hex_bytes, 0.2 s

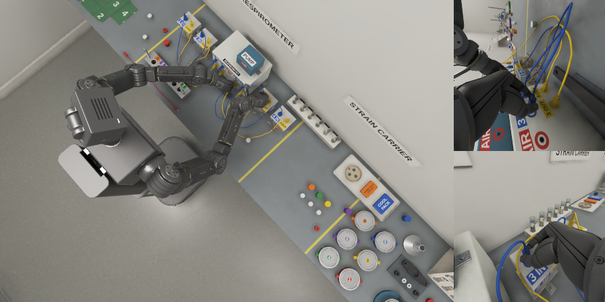R 184 1281 477, 17 73 66, 96 3 -27, 3, tips 12 27 105, 13 49 106, 6 37 56, -9 35 49, -18 34 45. L 19 1312 538, 53 71 47, -66 -1 75, 3, tips 13 -29 104, 13 -52 106, 6 -37 56, -8 -36 49, -18 -34 45. Base. Camera 1428, 0 99 14, 100 0 0

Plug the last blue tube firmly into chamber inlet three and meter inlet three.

7DF80082F7EE7F87F0FFF8008008008008008008008008008008008008008008007D1808832800800800FFF800800800800800800800800800800800800800800800800800800
